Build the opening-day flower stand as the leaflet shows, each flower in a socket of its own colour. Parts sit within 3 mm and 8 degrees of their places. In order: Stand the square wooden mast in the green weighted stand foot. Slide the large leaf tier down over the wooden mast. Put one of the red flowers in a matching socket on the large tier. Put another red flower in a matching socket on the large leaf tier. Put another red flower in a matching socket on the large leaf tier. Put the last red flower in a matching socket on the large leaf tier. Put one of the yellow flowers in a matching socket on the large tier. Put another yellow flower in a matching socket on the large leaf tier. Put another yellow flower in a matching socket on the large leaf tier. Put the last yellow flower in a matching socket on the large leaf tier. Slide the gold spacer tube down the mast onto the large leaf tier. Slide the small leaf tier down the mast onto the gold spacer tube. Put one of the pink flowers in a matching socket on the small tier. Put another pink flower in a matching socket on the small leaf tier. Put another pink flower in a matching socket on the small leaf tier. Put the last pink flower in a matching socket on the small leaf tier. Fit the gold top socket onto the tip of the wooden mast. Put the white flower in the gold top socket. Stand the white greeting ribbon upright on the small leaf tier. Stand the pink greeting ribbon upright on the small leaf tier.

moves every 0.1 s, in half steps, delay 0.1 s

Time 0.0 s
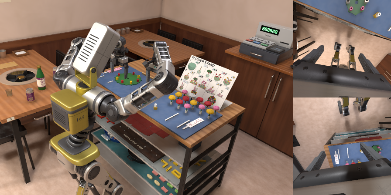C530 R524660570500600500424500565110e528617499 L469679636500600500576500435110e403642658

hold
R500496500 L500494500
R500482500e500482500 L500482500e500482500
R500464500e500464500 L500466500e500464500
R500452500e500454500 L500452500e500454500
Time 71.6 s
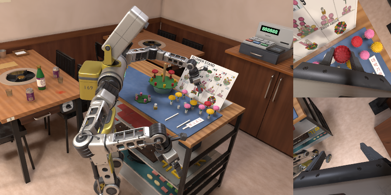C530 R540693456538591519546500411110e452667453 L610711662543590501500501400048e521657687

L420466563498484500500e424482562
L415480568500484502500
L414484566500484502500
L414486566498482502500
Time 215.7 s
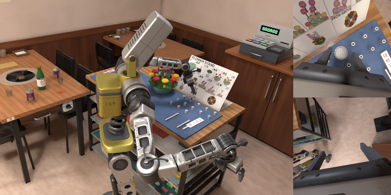C530 R598693451531591529568500427110e513666424 L603720671542591499497500400062e508665670

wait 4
L500510500
L500524500e504498499
L500540500500502500500e505506497
L500546500
L500544498
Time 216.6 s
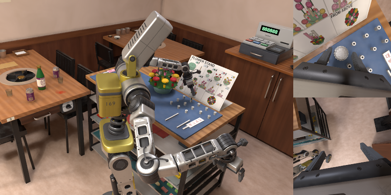C530 R598693451531591529568500427110e513666424 L603725671542591498496500400062e508665670

L500528500
L500514502
L500504500
hold
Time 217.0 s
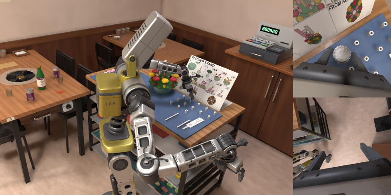C530 R598693451531591529568500427110e513666424 L603731671542591498496500400062e509668669

L500500500502500500479
hold
hold
hold
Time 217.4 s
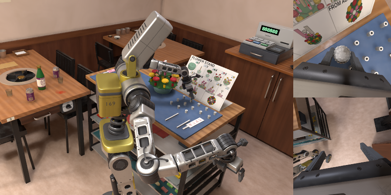C530 R598693451531591529568500427110e513666424 L603731671543590499496501400049e509668669

L500498500500500500490
L500490500
L500478500
L500466500
L497456503
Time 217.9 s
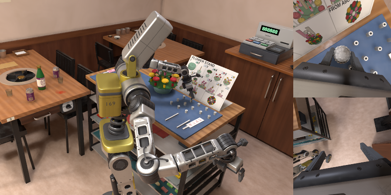C530 R598693451531591529568500427110e513666424 L603729671543590499496501400048e509667669

L484446512
L468436523498498500500
L453430537
L442428544
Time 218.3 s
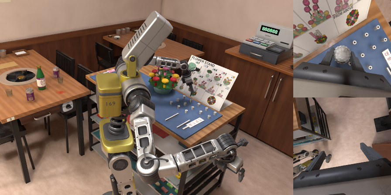C530 R598693451531591529568500427110e513666424 L600718673543590499497500400048e504663672

L439426546500498500500
L437426547
L437426547500498502500
L437426547
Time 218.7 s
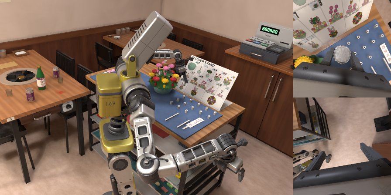C530 R598693451531591529568500427110e513666424 L587702683543590499498500400048e492657677

L439426546500498500500
L437426549
L437426549500498500500
L437426547
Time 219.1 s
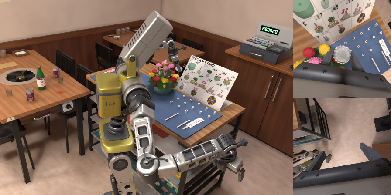C530 R598693451531591529568500427110e513666424 L573686693543590500499501400048e481651678

L439426546498498500500
L439428546
L444434543500498502500
L453446537500496502500
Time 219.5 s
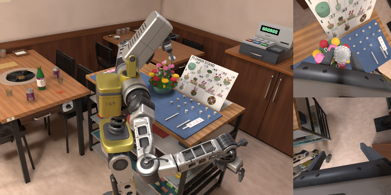C530 R598693451531591529568500427110e513666424 L560670703543590500500500400048e475648678

L465468526
L476490520
L486508511
L495518505
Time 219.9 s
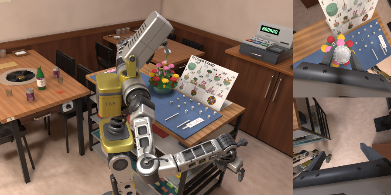C530 R598693451531591529568500427110e513666424 L552663709542591501502500400048e473647678

L500514500
hold
hold
hold
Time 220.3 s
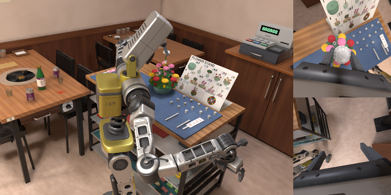C530 R598693451531591529568500427110e513666424 L551665710542591501502500400048e471647678

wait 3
L502504500
L502506502502500498500
L500508502
L498506502
L500508502
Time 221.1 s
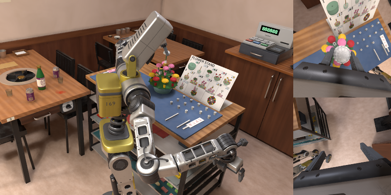C530 R598693451531591529568500427110e513666424 L551666710543590501502500400048e471647678

L500510502
L500512500
L500512500
L500516500
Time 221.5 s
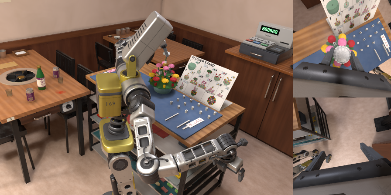C530 R598693451531591529568500427110e513666424 L552668710543590501502500400048e470647678

L500520500
L500518500
L500514500
hold
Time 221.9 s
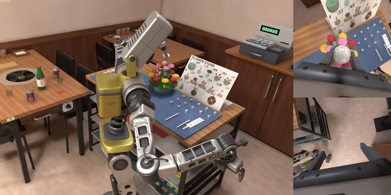C530 R598693451531591529568500427110e513666424 L552672710543590501502500400048e468648678

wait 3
L500500500
hold
hold
L500500500500500500510
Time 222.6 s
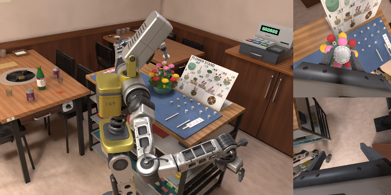C530 R598693451531591529568500427110e513666424 L552673710543590501502500400048e468648678

hold
hold
hold
L500494500
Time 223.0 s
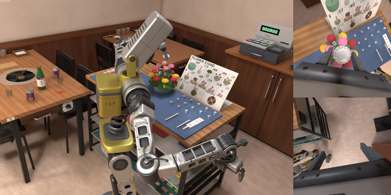C530 R598693451531591529568500427110e513666424 L552673710543590501502500400058e468648678

L500484500
L500466500
L500446498
L506440490500498500500
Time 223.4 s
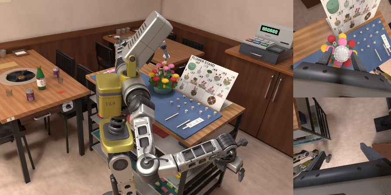C530 R598693451531591529568500427110e513666424 L551668710543590501502500400058e469648678

L512448479498496502500e531488499
L522472460497492507496
L534504441498488509500
L541534427498486509500
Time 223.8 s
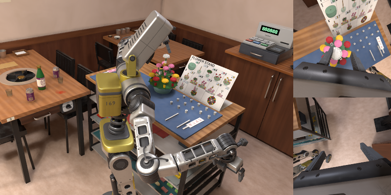C530 R597693451531591529568500427110e513666424 L555659704540591502507499400054e475646678

L546546420496486509500
L545550416494484510500
L547552416494484510500
L547552416496484511500
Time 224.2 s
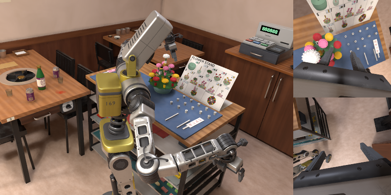C530 R597693451531591529568500427110e513666424 L564669687533594504518498402054e480648678

L546550414496484511500e552506497
L546550414496484509500
L547548416496484509500
L547550416494484511500
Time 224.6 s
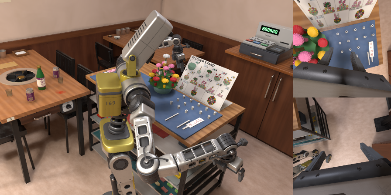C530 R598693451531591529568500427110e513666424 L574680669526596505530497405054e491649677

L547550416494484511500
L547550416496484509500
L545550414496484509500e575514467
L545550414496482509500e572512464
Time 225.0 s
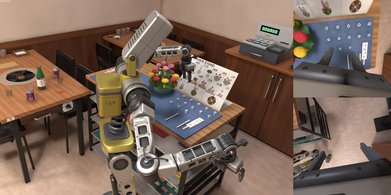C530 R598693451531591529568500427110e513666424 L584690651517598505541497409054e507654673

L546548414496482509500
L547550416496484509500
L547550416496484509500
L545552416496484509500
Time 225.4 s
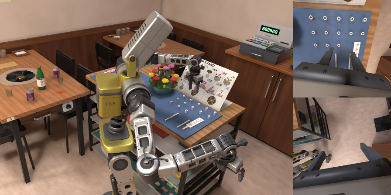C530 R598693451531591529568500427110e513666424 L594701633509600503553498415054e523657663

L545556416496486509500
L541566425496486509500
L533578437495488507500
L523584456497492505500e526530451
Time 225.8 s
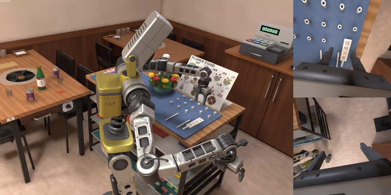C530 R598693451531591529568500427110e513666424 L603714616502600501562500422054e536663649

L515578474
L508562488500498500500
L503544495
L502522500
